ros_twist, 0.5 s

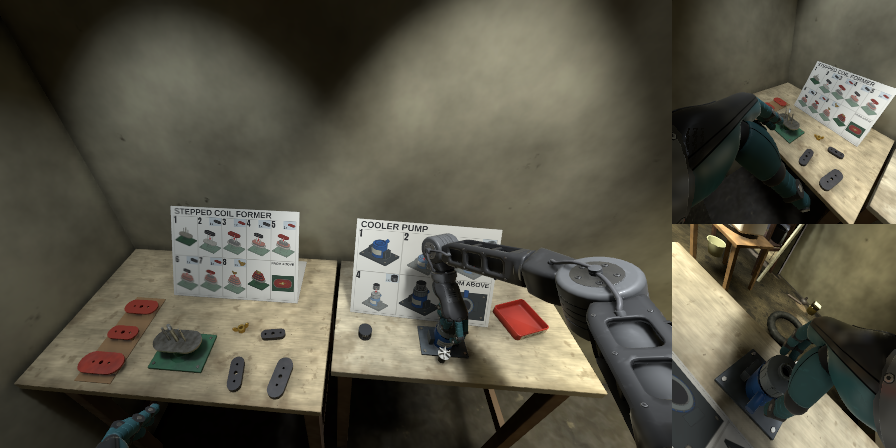R 403 -579 85, 1 -1 -100, -90 44 -1, 69, tips 15 5 124, 24 89 125, 6 89 125, -10 40 66. L 460 38 330, 26 -57 -78, -93 -36 -4, 96, tips 15 12 123, 21 -106 124, 4 -106 125, -13 -107 122. Base. Camera 228 -53 799, 62 -48 -62, -61 -79 0

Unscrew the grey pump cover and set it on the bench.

right_twist: {linear: {x: 0.000, y: -0.001, z: 0.003}, angular: {x: 0.02, y: 0.01, z: -1.96}}
right_gripper: {position: 0.069}
right_thumb: {thumb_x: 0.000, thumb_y: 0.000, thumb_z: 0.000}
right_index: {index_x: 0.000, index_y: 0.000, index_z: 0.000}
right_middle: {middle_x: 0.000, middle_y: 0.000, middle_z: 0.000}
right_ring: {ring_x: 0.000, ring_y: 0.000, ring_z: 0.000}
left_twist: {linear: {x: 0.000, y: 0.000, z: 0.000}, angular: {x: 0.00, y: 0.00, z: 0.00}}
left_gripper: {position: 0.096}
left_thumb: {thumb_x: 0.000, thumb_y: 0.000, thumb_z: 0.000}
left_index: {index_x: 0.000, index_y: 0.000, index_z: 0.000}
left_middle: {middle_x: 0.000, middle_y: 0.000, middle_z: 0.000}
left_ring: {ring_x: 0.000, ring_y: 0.000, ring_z: 0.000}
cmd_vel: {linear: {x: 0.000, y: 0.000}, angular: {z: 0.000}}
